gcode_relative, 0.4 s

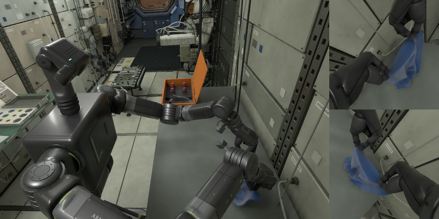R 612 -80 182, 1 0 -100, 88 48 1, 0, tips 14 37 125, 23 42 123, 8 49 127, -10 43 56, -22 42 51. L 619 71 179, 0 0 -100, -89 46 0, 1, tips 14 -33 125, 23 -48 125, 5 -50 126, -10 -43 56, -22 -42 51. Base. Camera 376 -514 797, -10 83 -55, 99 7 -7

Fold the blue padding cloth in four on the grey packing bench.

T1 G91 G1 X-33.5 Y0.7 Z34.6 A0.1 B0.0 C1.3 S0.0
T2 G91 G1 X-35.7 Y0.8 Z34.1 A-0.1 B-0.2 C-1.0 S0.0
